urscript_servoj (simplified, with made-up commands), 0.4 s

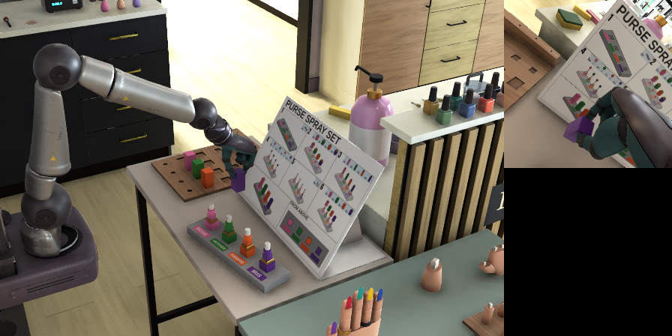R joints 14 12 7 105 15 27 -25, 553 -23 146, 0 0 -100, 99 11 0, 10, tips 15 30 124, 15 65 125, 7 45 62, -10 42 56, -22 42 51. Torso joints 558. Base. Camera -84 -1344 1033, 39 76 -51, 89 -45 1
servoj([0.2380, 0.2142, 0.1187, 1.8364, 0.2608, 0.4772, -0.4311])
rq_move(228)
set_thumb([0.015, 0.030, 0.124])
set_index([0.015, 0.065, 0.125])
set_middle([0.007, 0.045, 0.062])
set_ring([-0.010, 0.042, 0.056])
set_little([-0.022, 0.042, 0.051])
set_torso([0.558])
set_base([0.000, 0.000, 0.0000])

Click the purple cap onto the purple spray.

servoj([0.5715, 0.2359, 0.1476, 1.7455, 0.5283, 0.6880, -0.9568])
rq_move(255)
set_thumb([0.020, 0.068, 0.105])
set_index([0.023, 0.027, 0.105])
set_middle([0.007, 0.044, 0.063])
set_ring([-0.011, 0.042, 0.056])
set_base([0.000, 0.000, -0.0001])
